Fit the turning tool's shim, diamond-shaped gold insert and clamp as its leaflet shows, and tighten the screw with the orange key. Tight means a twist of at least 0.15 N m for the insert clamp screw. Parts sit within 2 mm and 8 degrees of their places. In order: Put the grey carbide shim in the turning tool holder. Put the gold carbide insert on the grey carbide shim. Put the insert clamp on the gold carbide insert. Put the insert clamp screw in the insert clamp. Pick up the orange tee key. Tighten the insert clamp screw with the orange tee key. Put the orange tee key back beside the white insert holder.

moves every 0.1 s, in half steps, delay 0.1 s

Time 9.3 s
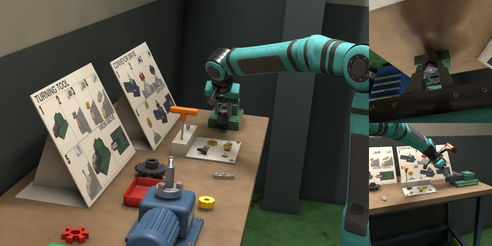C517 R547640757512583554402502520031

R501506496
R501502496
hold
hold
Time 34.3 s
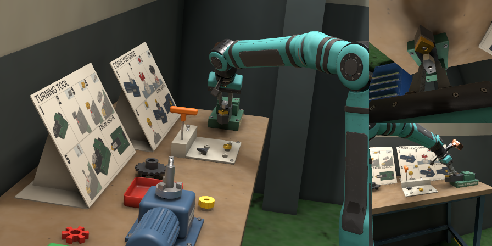C517 R549635768511583555402500519022

R501504496
hold
hold
R501498498500500500510
R501498498500500500509
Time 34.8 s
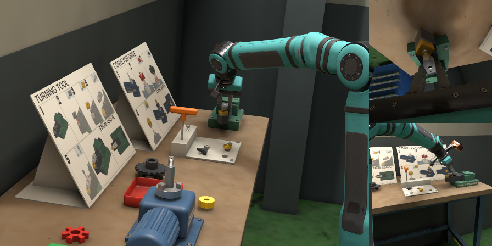C517 R549636768511583555402500519022

hold
hold
hold
R501484496
R499472491
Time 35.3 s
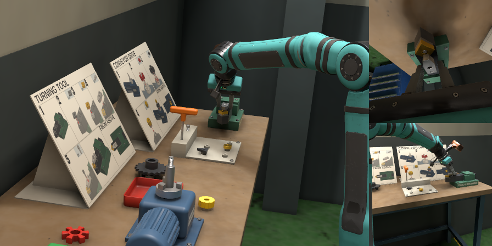C517 R549636768511583555402500519031

R490456478495496503503
R480450464491492503500
R463456444482482503500
R448470427474476502500
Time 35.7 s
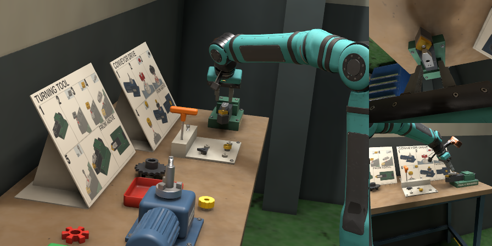C517 R546629764508585552401500516034

R439482415468472502500
R435488414466472502503
R436494412466470502500
R438498413466470500500
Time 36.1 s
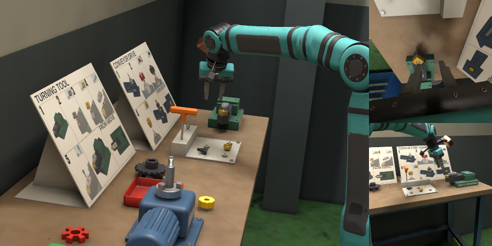C517 R535626749500594535400501498037

R440504411466472500500
R440508413465472497500
R441512416468472496500
R447516422470474495500
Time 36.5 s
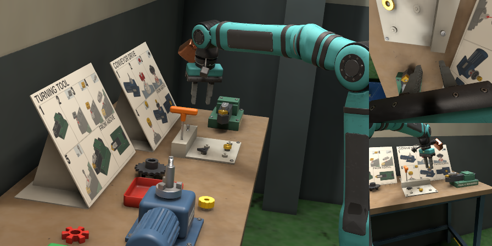C517 R524627733497599515402501480037

R459514437477480495500
R474510456482486496500
R486504477
hold
